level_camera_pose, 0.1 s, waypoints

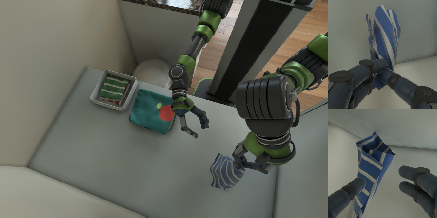R 108 672 179, 56 36 -75, 68 31 66, 44, tips 0 -31 146, 12 30 147, -12 30 147. L 193 499 38, -11 97 -23, 79 -6 -62, 0, tips 0 2 144, 12 -2 146, -12 -3 147. Base. Camera 831, -5 93 37, 100 5 0
R527668295556536425568531566044t500500500i500500500m500500500 L548625259489597477579494438000t500500500i500500500m500500500 B500500500

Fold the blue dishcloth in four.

L548625259488597477579495439000t500473481i500523486m500524486
